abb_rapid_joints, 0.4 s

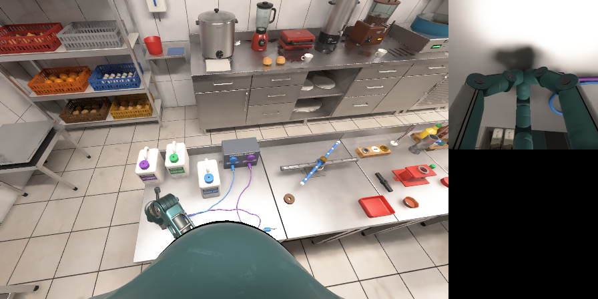R joints -43 0 102 23 -68 144, 317 271 22, 0 0 -100, -23 -97 0, 0, tips 0 -7 150, 6 4 149, -7 4 149. Torso joints 741. Base. Camera 104 1 829, 61 1 -79, 2 -100 0
MoveAbsJ [-42.6,0.0,101.6,22.7,-68.1,144.0], vmax, fine, tool0;
g_MoveTo 0.0;
Set_thumb [0.0,-7.2,149.9];
Set_index [6.3,3.7,149.4];
Set_middle [-7.3,4.2,149.0];
Set_torso [741.4];
Set_base [0.0,0.0,0.0];

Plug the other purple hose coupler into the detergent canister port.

MoveAbsJ [-48.2,2.9,97.5,17.0,-63.8,153.3], vmax, fine, tool0;
g_MoveTo 4.5;
Set_thumb [0.0,-10.3,150.9];
Set_index [8.4,4.7,150.4];
Set_middle [-10.3,6.2,151.0];
Set_base [0.1,0.0,0.0];
